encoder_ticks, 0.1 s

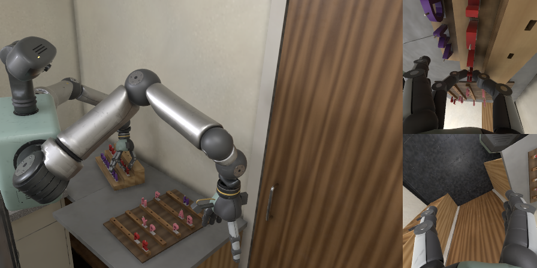R joints 128 -11 112 97 71 35 95, 501 -451 1297, 0 0 -100, 0 100 0, 126, tips 0 -75 145, 23 74 147, 0 74 147, -23 74 147. L joints 74 68 -105 67 -61 29 -83, 453 503 960, -4 -40 -92, 99 8 -8, 5, tips 0 12 144, 23 -80 145, 0 -10 146, -23 -87 141. Torso joints 931. Base. Camera 100 -1130 2006, 38 81 -45, 92 -40 5
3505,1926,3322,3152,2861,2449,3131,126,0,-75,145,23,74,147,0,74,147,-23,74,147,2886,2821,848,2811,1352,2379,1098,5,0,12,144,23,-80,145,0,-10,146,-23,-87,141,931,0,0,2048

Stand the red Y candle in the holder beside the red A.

3505,1926,3322,3152,2861,2449,3131,126,0,-75,145,23,74,147,0,74,147,-23,74,147,2885,2821,848,2811,1353,2379,1099,10,0,15,144,23,-79,145,0,-13,147,-23,-87,142,930,0,0,2048
